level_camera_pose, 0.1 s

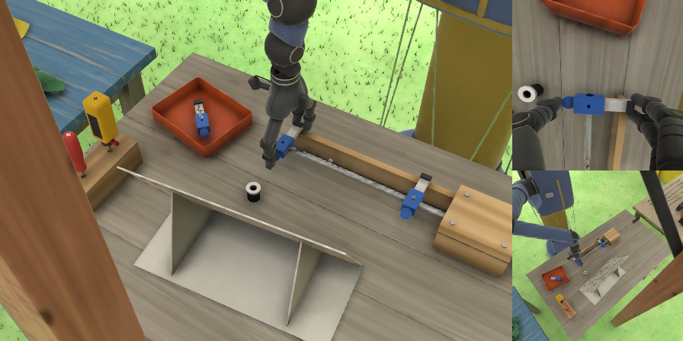R 30 978 920, 2 100 2, 54 -3 84, 113, tips 0 -71 177, 15 66 178, -15 64 178. Camera 1043, -3 76 65, 100 4 0
R508745480502600502554497584113t500500500i500500500m500500500

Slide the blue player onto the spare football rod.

R512745477502600502554498584098t500511501i500488500m500493500
